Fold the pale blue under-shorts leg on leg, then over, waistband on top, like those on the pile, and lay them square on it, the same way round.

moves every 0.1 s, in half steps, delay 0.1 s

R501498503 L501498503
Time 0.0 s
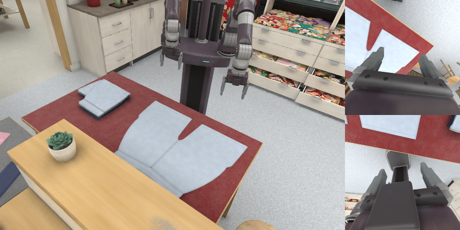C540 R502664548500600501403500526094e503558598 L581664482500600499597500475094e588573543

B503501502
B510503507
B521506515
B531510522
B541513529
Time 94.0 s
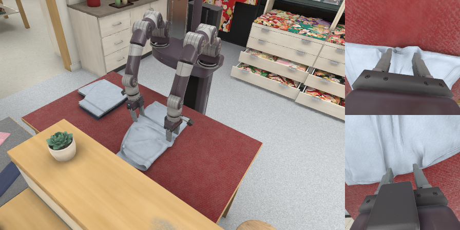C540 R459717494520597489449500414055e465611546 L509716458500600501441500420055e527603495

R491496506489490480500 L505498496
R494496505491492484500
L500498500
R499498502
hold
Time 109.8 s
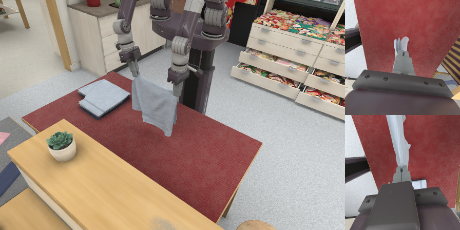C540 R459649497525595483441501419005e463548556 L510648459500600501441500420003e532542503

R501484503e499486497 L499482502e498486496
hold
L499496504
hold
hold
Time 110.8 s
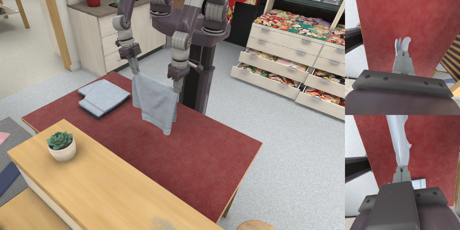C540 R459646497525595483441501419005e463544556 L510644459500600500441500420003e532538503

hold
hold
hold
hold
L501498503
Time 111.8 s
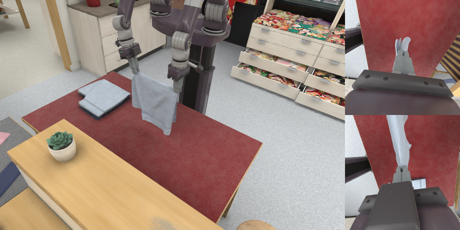C540 R459646497525595483441501419005e463544556 L510645459500600500441500420003e532538503

hold
hold
hold
hold
hold
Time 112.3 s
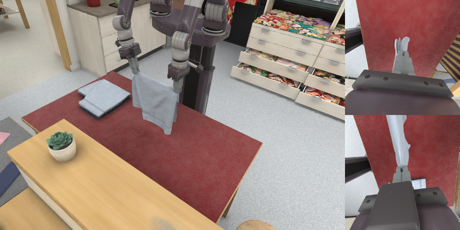C540 R459646497525595483441501419005e463544556 L510645459500600500441500420003e532538503

hold
hold
hold
hold
B500496500
B500485500
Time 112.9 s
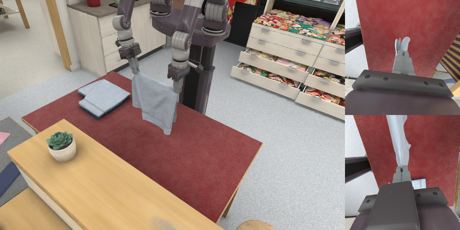C540 R459646497525595483441501419005e463544556 L510645459500600500441500420003e532538503

B500471500
B500457499
B499447499
B499440499
B500438499
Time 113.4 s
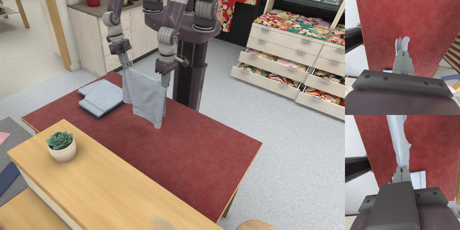C540 R443646510525595483441501420005e450544567 L494644471500600500440500420003e518538514

B500440499
B500447499
B499456499
B500469499
B500484499
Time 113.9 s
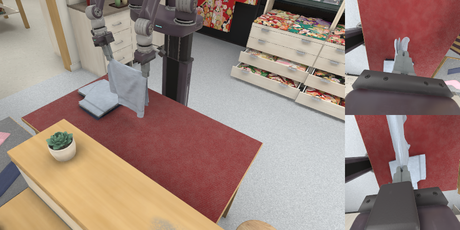C540 R420646528526595482440501420005e427544585 L471644490500600500440500420003e495538532

hold
hold
hold
hold
hold
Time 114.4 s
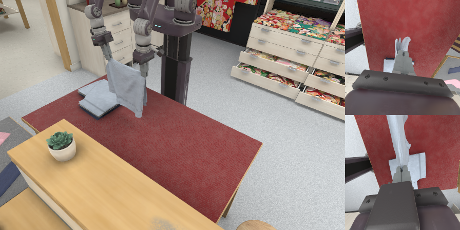C540 R420646528525595483440501420005e424544588 L471645490500600501440500420003e492538534

hold
hold
hold
hold
hold
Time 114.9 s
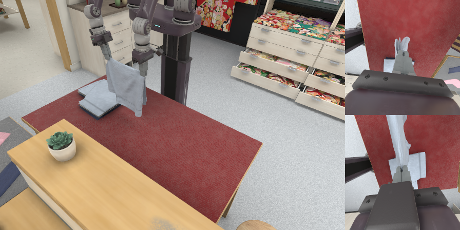C540 R419646529525595483440501420005e424544588 L470645491500600500440500420003e492538535

hold
hold
R499498504
hold
hold
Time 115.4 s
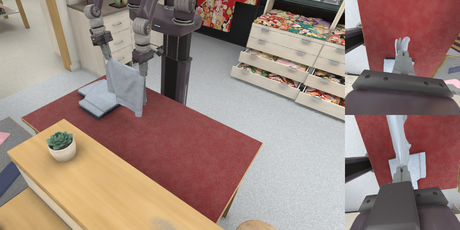C540 R419646529525595483440501420005e424544588 L470645491500600500440500420003e492538535

hold
hold
hold
hold
hold
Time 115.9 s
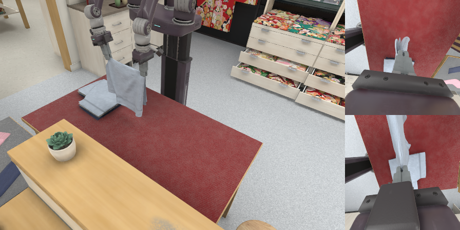C540 R419646529525595483440501420005e424544588 L470645490500600500440500420003e492538535

hold
R493496503499500502500 L493496503499500502500
R488496504498500503500 L488496504496500502500
R482494505495500504500 L482494505495500504500
R479494505494500505500 L479494505495500504500
R475494505494502505500 L477494506492500504500
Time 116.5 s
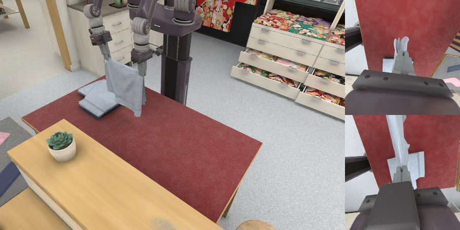C540 R417645529523595481440499420005e423543588 L468644490498600498440498420003e491538535

R475494505495502507500 L475494505492500504500
R472492505493500507500 L473492504494500505500
R471492504492500509500 L471492504493500507500
R468494505492502509500 L469494506491500506500
R468494505494500508500 L468494505491500506500
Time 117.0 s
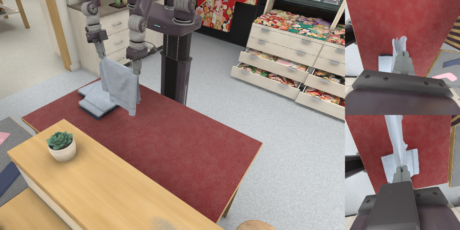C540 R410644530518595475440490421005e421542591 L461643491494600492440490420003e489536538

R465492505492500509500 L465492505490500508500
R463492504490502510500 L463492504490500508500
R462494506490502510500 L462492506490500508500
R461494505490500510500 L462492506490500508500
R458494505490500510490 L461494505487500508500
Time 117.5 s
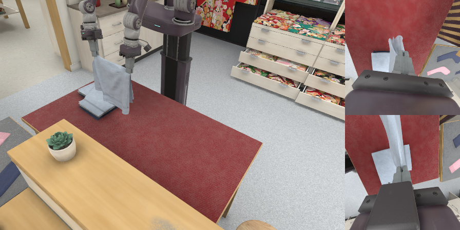C540 R401643531510594468441480422005e419540594 L451642492488598484441480422003e486536541

R459494506490502510500 L459496503487500508500
R458494505490502510500 L458496505489500509500
R456494504489502512500 L458494505489500509500
R456496504489502512500 L458494505486500510500
R458498505489502512500 L456496504486500510500
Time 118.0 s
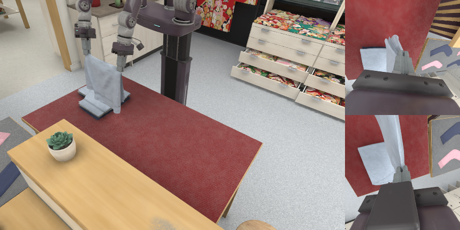C540 R389642531500592460442468425005e416540597 L440641492481595474443468424003e482536544

R457498507489500512500 L456498504489500509500
R457498507489500512500 L458500505489500509500
R458500505490502510500 L458500505489500509500
R458500505490502510500 L457500507487500508500
R458500505489502512500 L458498505487500508500
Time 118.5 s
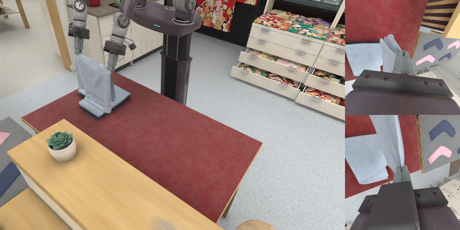C540 R379642532492588453446457428005e413543601 L430641493474590465446457428003e477539548

R461500505489502512500 L461500505489500509500
R461500505490502510500 L461500505489500509500
R462502503490500510500 L462502503489500509500
R463504504490500510500 L463502504489500509500
R463502504490502510500 L466502503490500508500
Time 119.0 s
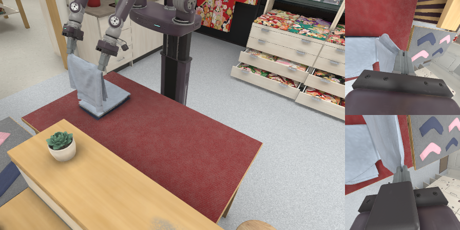C540 R366643533483582445450445433004e410550605 L417642494467583455450445433003e475547553

R466500503493502507500 L466502503491500506500
R469502503495500504500 L469502503
R472504502e487526505 L470504501496500502500e490510500
R472502502 L472504502
R473502504 L474502502
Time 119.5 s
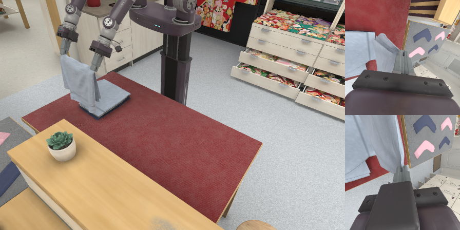C540 R357645534479578441453439437004e408557608 L408644495464579451453439437003e472555556

R476500503 L476500503
R479500503 L481502504
R482500502 L483500503
R483500503 L484500501
R488500504 L486500503
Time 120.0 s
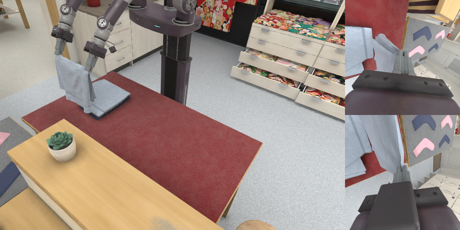C540 R350646534479578441453439436004e404559607 L401645495464579450453439437003e468557555

R493498503
R499496502499500502500
hold
hold
hold
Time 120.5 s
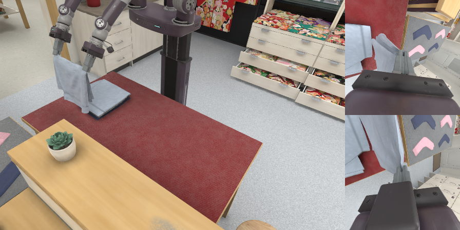C540 R348646535478578441453438437004e403560607 L399645495464579450453438437003e467558555

hold
R504498501 L503498499
R506498499 L506498499
R506496499
hold
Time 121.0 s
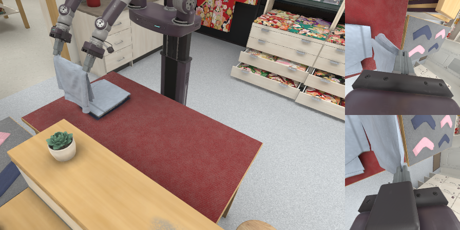C540 R348646534478578441453438437004e403560607 L399645495464579450453438437003e467558555

hold
hold
hold
hold
hold
L504498501
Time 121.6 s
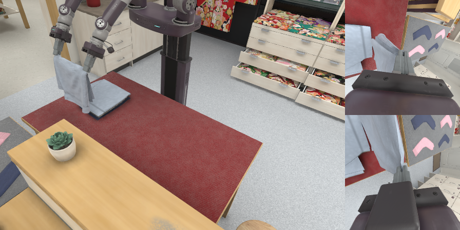C540 R349646534478578441453438437004e403560607 L399645495464579450453438437003e467558555

hold
hold
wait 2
R503502502501502503500 L504502501
R506508502504506505500 L506508502501500503500
R506512502504506508500 L506514502
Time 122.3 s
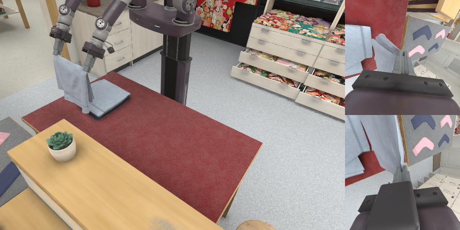C540 R349646534478578441453438437004e403560607 L400645495464579450453438437003e467558555

R505514503504506508500 L505516503
R504520505506508509500 L505520503
R504522505506508509500 L505520503
R505524506506508509500 L505524506
R507524507505510511500 L507524507
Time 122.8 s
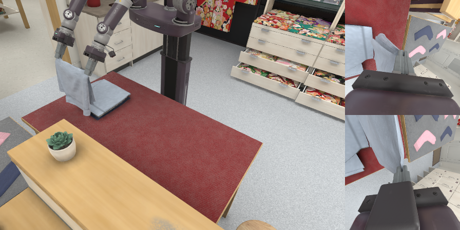C540 R349651535469579447453439437004e405561604 L400651495463579451453438437003e467563555

R509524511505510511500 L509524511
R511524515506508509500 L513524513
R512526518506508509500 L514526515
R515528517504508508500 L513528516
R515526520504506505500 L514526519
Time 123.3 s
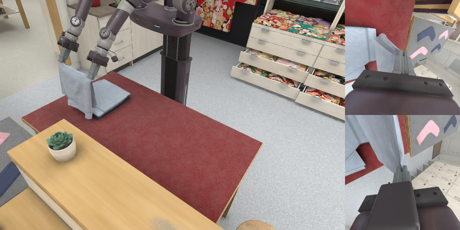C540 R351659537459579454453438437004e408564601 L402658498463579451453438437003e468569556

R516524523502502504500 L517524521
R517522524502502504500 L520522524
R520522528 L522522527
R520518528 L522520527
R521520529 L522518527
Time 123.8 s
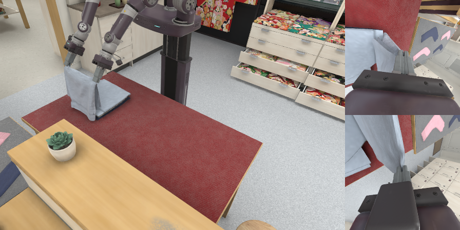C540 R355666542455578457453438437004e411568603 L406665503463579451453438437003e472574560

R520518528501502503500 L521518526
R520518528 L521518526
R520518528 L521518526
R518516527 L522516525
R517518524e506510509 L520518524e504504508
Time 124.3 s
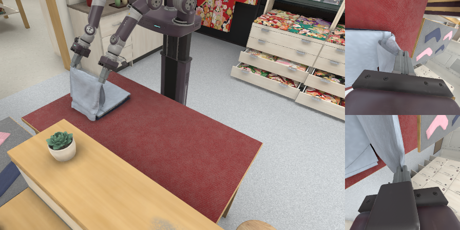C540 R361671549454578458453438437004e416572609 L411671510463579451453438437003e477579565

R517518521 L517518521
R515520520 L515518520
R514518519 L516520519
R514514519 L515516517
R513512516 L515514517
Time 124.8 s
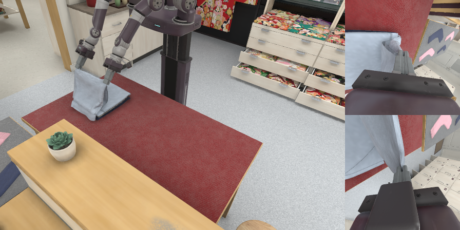C540 R365677555454578458453438437004e418576612 L415676515463578450454438437003e478580567

R511512515 L513512516
R510512514 L511510512
R508510513 L509510511
R507508512 L509508508
L507504507
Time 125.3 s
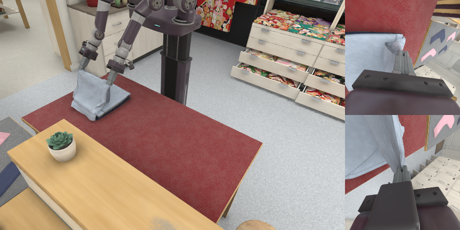C540 R367680558454578458453438437004e418577612 L418680519463578451453438437003e478581568

L505500503
hold
hold
hold
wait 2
R505502506 L507500505499500497500
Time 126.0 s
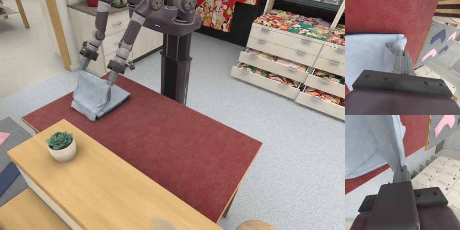C540 R368681559454578458453438437004e418577612 L418680520463578451454438437003e478581568

R508508510 L510504507
R508510513 L510508510e496502499
R510512514 L514512512e494504501
R511514515 L514516515e496506502
R513516516500498500500 L515518517e498508503
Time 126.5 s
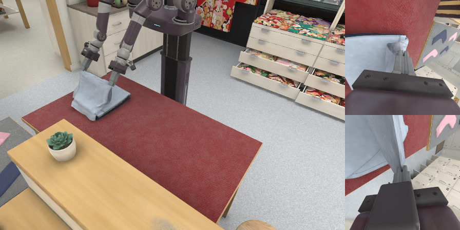C540 R369684561454578458453438437004e418578612 L420682521464579451453439437003e477581569

R514518519e490504493 L516518519e495506504
R514518522e488504489 L516518519e495506504
R516520523498500499500e488506489 L517520521e495510504
R516522523e490510493 L517522521e497514508
R516524523e488512492 L519524522e495512507
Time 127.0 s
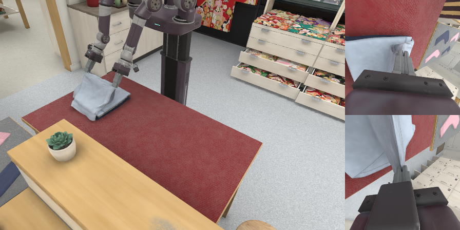C540 R373689566455579457453439437004e416579610 L423688526463579451453438437003e476583570

R516524526500498500500e488514492 L520524524e492512504
R517524524498498499500e487516494 L522524525e493512507
R517526524496498499500e486518495 L522526525e494516508
R518526527496498499500e485520497 L522528525e492518509
R518524527496496499500e482520498 L520526524497498501500e490518508
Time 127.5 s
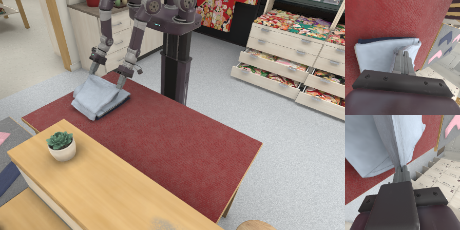C540 R377696572457578455453438437004e413583609 L428695532463579451453438437003e475586572

R517524524497496498500e481522499 L522526525e487518508
R517526524497498498500e487526505 L520524524497500501500e484518506
R517524524496498499500 L521524522e484518506
R516522523496496499500 L520524521499500502500
R516522523497496498500 L520522521498500503500
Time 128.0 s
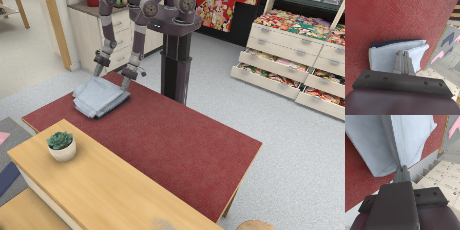C540 R382703578460577451454437438004e410589609 L432702538463578449453437438003e471591574

R514520522497498498500 L520520521
R514516522496498499500e497512508 L518516520497500501500e477514506
R514514522496496499500 L518516520
R511512520495496497500 L516514519
R510510517495496497500 L516510516
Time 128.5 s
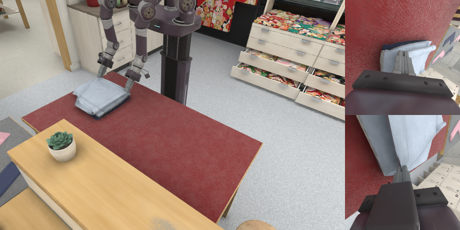C540 R385708583463576447455435439004e408595613 L436707543462576448454435439003e469595577

R510508514497496498500 L515508513497500501500
R510506514 L515508510
R506502509500498500500
R502500504 L508500503
L506500502
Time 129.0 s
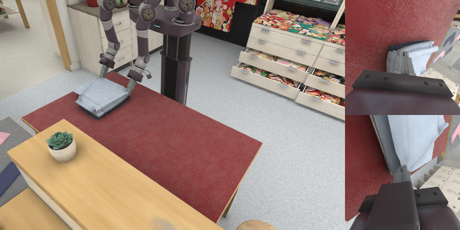C540 R388711586466575443455434439005e406598616 L438710546461576447455434440003e469598579

hold
hold
R503500502 L508502503500498500500
R505502503 L510506507
R505502506 L510506507500498500500
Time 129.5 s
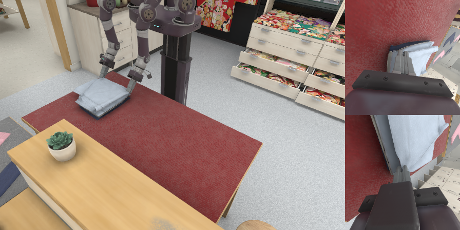C540 R388711586467575443455434439005e406598617 L438710547461575447455434439003e469598579

R504502508500502500511 L511504505501498498512
R504500505
R503498502500500500516 L508500503501500498515
R503494499 L500496500
R500492500502500501508 L501494498500500500508
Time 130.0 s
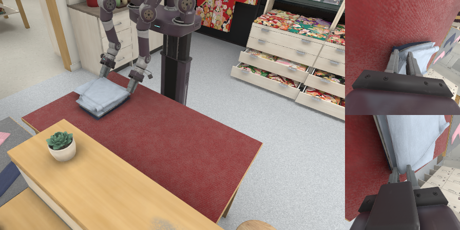C540 R389711587466575443455434440024e406599617 L440711548461576447455435439024e469599580

R500492500 L501492498
R503492499500500500500 L503492499
hold
hold
R505494506501500498500 L505494506501500498500
